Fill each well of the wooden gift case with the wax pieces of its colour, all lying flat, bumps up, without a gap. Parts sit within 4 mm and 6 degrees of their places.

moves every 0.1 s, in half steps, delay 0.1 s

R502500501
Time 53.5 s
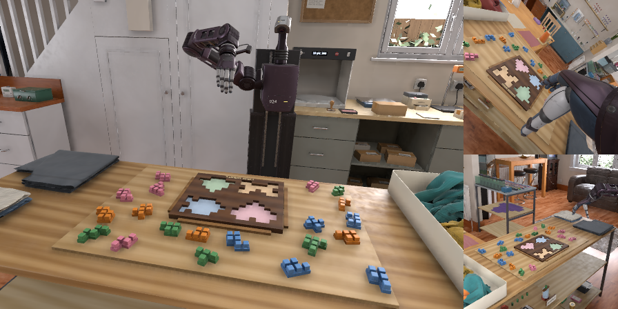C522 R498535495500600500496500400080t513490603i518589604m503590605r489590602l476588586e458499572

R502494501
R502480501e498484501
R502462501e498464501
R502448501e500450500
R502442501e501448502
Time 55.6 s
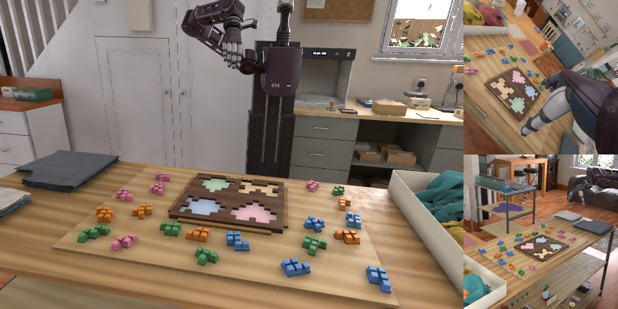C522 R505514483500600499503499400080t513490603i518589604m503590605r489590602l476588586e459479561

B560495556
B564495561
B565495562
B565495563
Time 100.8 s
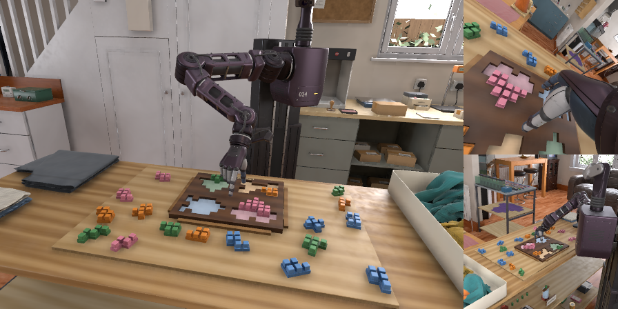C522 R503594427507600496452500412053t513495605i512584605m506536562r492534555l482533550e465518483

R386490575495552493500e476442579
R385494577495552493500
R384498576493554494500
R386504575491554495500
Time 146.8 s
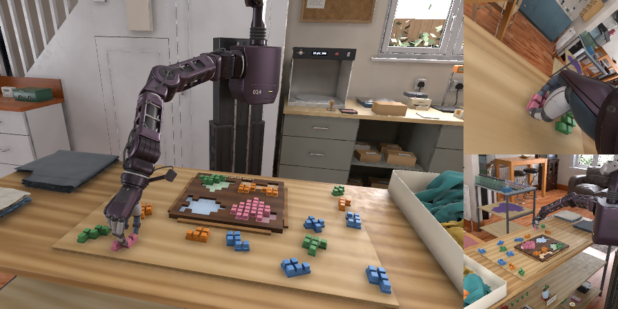C522 R442606380500600500465500406015t513519604i513558605m506537559r492533553l483533548e448528460

R501474502i501487497m500500497r500500498l500500498
R501456504
R513452506m500500498r500500498l500500498
R533464513500498500500m500500498r500500498
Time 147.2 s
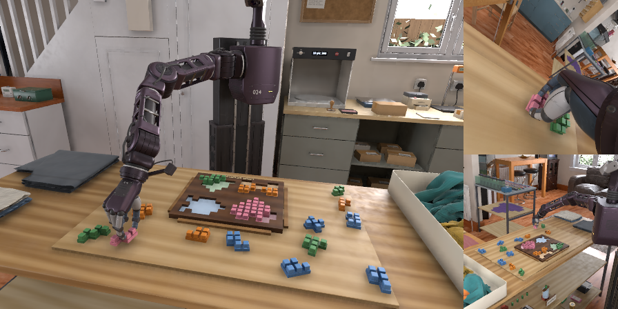C522 R442600380500600500465500406016t513519604i513557605m506537555r492533550l482533545e446526461

R560476521500496500500e489474504
R587480528500496500500
R607476535500494500500m500501499r500501499l500501499
R620474540500494500500
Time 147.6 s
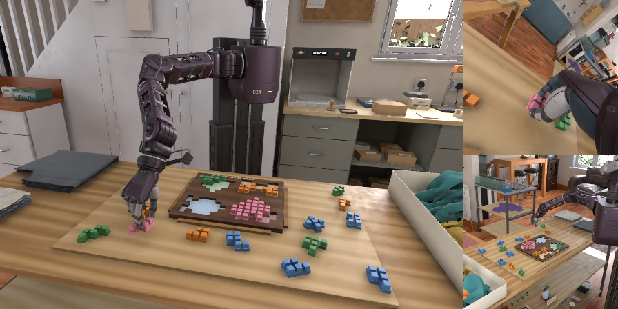C522 R455595383500600500467500406016t513519604i513557605m506537554r492533549l482533544e443520463

R624474541500492500500
R628478539502492499500e523486482
R628482539502492499500r499501499l500501499e534486473
R628486539502494499500e542488470
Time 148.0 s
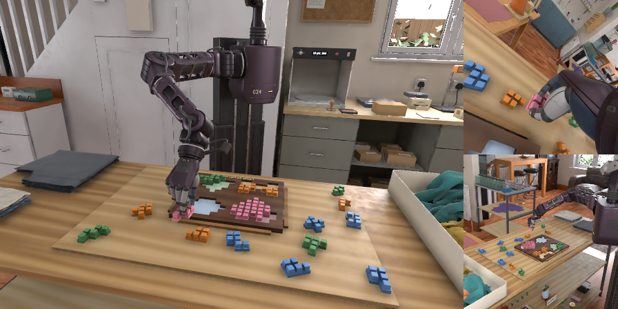C522 R478591391500600500472500404016t513519604i513557605m506538553r492534548l482534543e445518462

R627492542500494500500e550496469
R627498542500494500500e559500465
R626506540500492500500e570502465
R628512539502492499500r500501500
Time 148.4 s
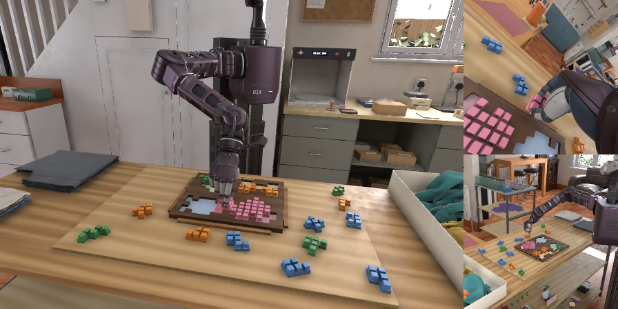C522 R502590398500600500475500403016t513519604i513557605m506538553r491535547l482535543e455516456

R619518538502492499500
R601520532
R578518527499496498500
R558516520e546510490
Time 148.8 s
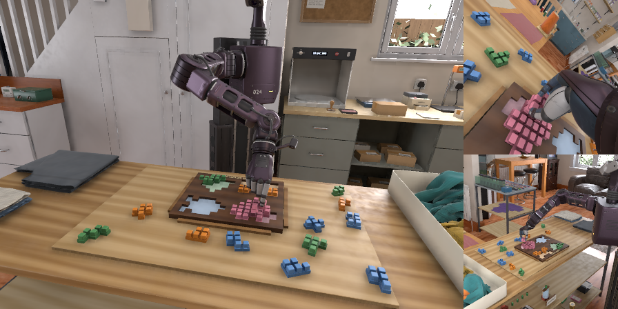C522 R524593405500600501480501402016t513519604i513557605m506538553r491536547l482535543e470519450

R536518514
R518520508500498500500
R504520505
R500510500
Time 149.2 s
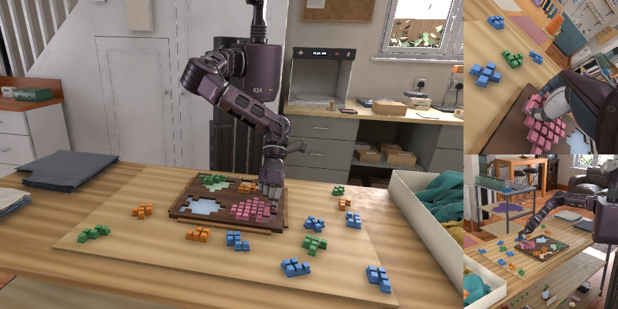C522 R530597407500600501481501402016t513519604i513557605m506538553r491536547l482535543e477521448

R500504500
R501502502
hold
hold
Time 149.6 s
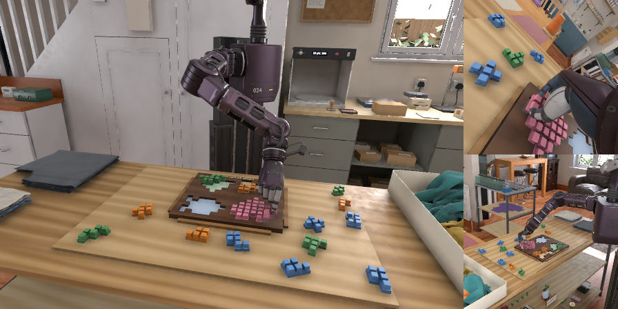C522 R530598406500600500481501402016t513519604i513557605m506538553r491536547l482535543e477522448

hold
hold
hold
R499498503
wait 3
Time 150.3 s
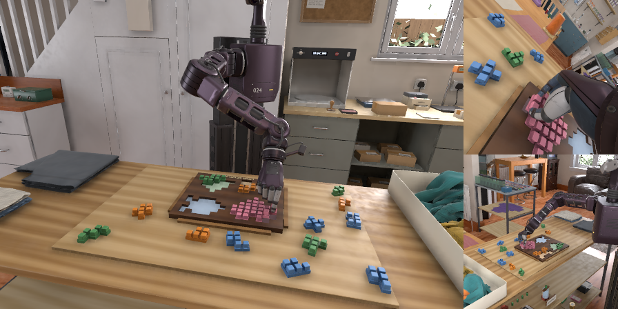C522 R530599407500600500481501402016t513519604i513557605m506538553r491536547l482535543e477522448

R502504499499500503500
R502510499500502504500
R500514500
R501514502
R501512502
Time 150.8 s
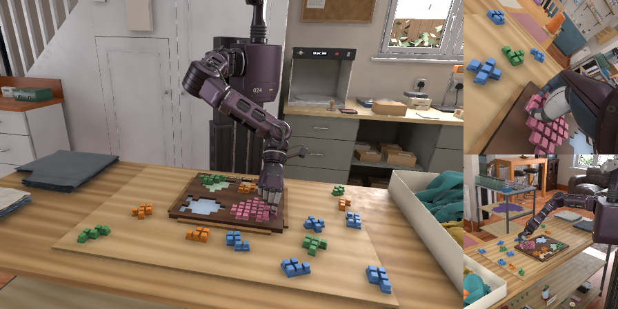C522 R530600406498600501480500402016t513519604i513557605m506538553r491536547l482535543e478523448

R501510504
R501510502
R501512502
R501510502
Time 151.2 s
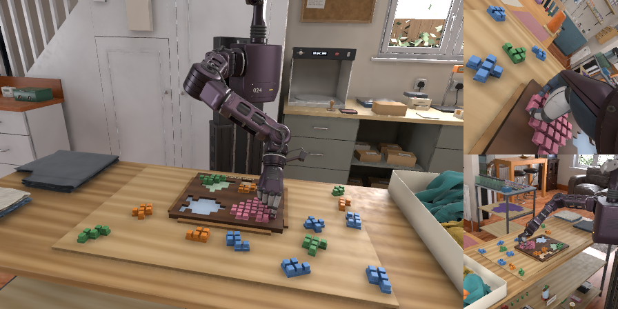C522 R530603406498600501480500402016t513519604i513557605m506538553r491536547l482535543e479525448

hold
Rt500512498
hold
hold
hold
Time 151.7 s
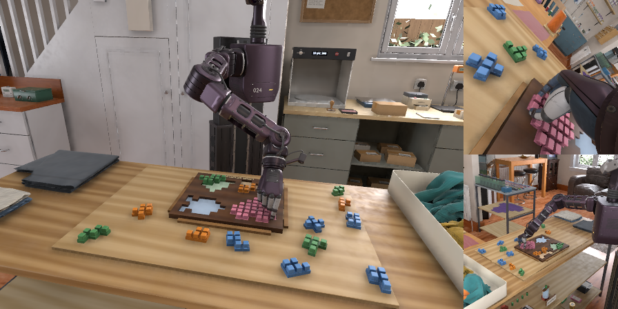C522 R530604406498600500480500402017t512518604i512557605m506538553r491536547l482535543e479526448

Rt500509498i501491498
R501498502t500503499i500497499
Rt500499500i500501500
R501496502t500497500i500503500
R501488502t500495500i500505500
R501480502t500483500i500518500m500499504r500500501l500500502
R503468501t500478500i500524500m500500505r500499505l500499503
R500462500500496500500t500483500m500500505r500500504l500498505
